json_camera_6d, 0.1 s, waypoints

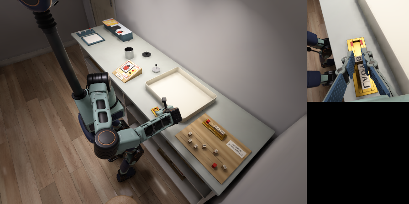R 40 64 1076, -23 -1 97, 86 -47 19, 19. Base. Camera 1714, 3 -66 -75
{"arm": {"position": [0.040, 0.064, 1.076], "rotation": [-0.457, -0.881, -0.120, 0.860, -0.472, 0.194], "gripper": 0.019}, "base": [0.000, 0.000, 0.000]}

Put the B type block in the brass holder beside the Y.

{"arm": {"position": [0.042, 0.066, 1.078], "rotation": [-0.416, -0.903, -0.109, 0.867, -0.430, 0.251], "gripper": 0.012}, "base": [0.000, -0.001, 0.000]}
